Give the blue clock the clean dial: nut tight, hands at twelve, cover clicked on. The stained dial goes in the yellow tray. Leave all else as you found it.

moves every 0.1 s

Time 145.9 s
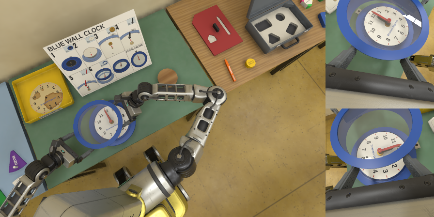C577 R450719295436571471459500591105e557685303 L412718267546571553576500435105e352683174

R527512512500502500500 L525513518500504500500
R513520505 L512520509
R505519501500500500500 L504518503
R501512499 L501512501
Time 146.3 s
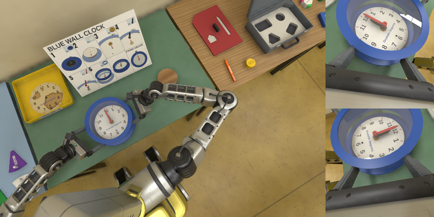C577 R458725299435571473461500592105e564683298 L419725272548571552574500432105e353687183

R500506499 L500506500
hold
hold
hold
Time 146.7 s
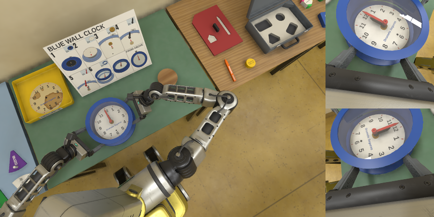C577 R458727299435571473461500592105e564684298 L419727272548571552573500432105e353688183

R500504498 L500504499
R500508498 L500508499
R500509498 L500510499
R500508499 L500508499
